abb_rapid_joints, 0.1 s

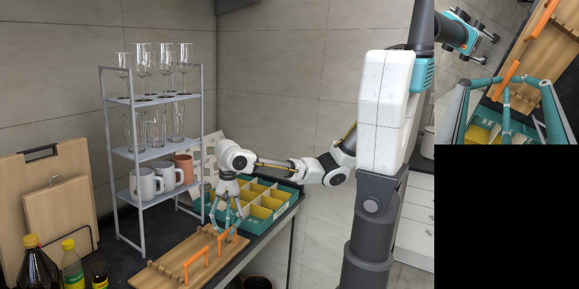R joints 24 5 -54 97 24 -106 55, 448 43 113, 0 0 -100, 100 5 0, 19, tips 0 -17 199, 13 8 198, -13 8 199. Torso joints 547. Base. Camera -143 823 746, 60 -74 -31, -77 -63 1
MoveAbsJ [24.1,5.3,-54.3,97.2,23.6,-106.3,55.4], vmax, fine, tool0;
g_MoveTo 19.2;
Set_thumb [0.0,-16.8,198.6];
Set_index [13.3,8.1,198.4];
Set_middle [-13.4,7.9,198.6];
Set_torso [547.4];
Set_base [0.0,0.0,0.0];

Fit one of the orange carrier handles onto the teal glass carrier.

g_MoveTo 30.1;
Set_thumb [0.0,18.2,183.7];
Set_index [-27.7,-15.9,175.4];
Set_middle [28.6,-16.1,175.6];
Set_base [0.0,0.1,0.0];
